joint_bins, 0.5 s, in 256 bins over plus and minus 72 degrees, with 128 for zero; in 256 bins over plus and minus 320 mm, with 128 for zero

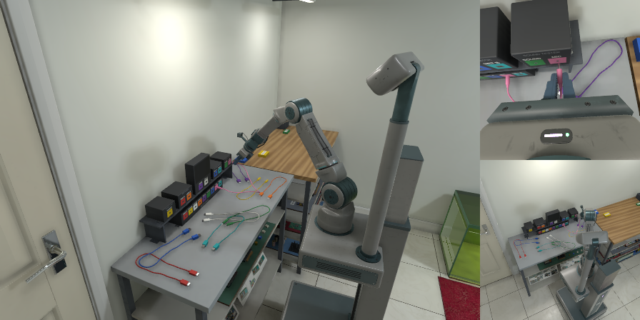R joints 28 35 -7 98 61 25 -80, 639 -300 130, 61 -3 -79, -7 -100 -2, 10. Torso joints 472. Base. Camera 65 1116 848, 33 -85 -42, -93 -36 0

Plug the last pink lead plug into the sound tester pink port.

128 128 128 127 128 127 128 0 128 128 128 128
